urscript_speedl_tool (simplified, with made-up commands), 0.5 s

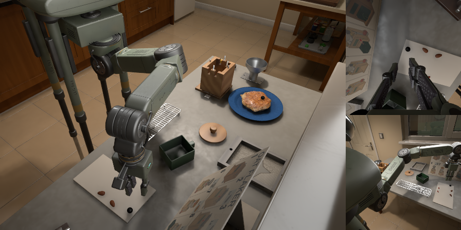R -93 620 384, 0 100 0, -95 0 32, 27. Base. Camera 711, 1 67 74, 100 -1 0

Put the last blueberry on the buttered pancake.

speedl(in_tool([0.046, 0.022, 0.039, 0.00, 0.00, 0.00]), a=5)
rq_move(198)
set_base([0.000, 0.000, 0.000])
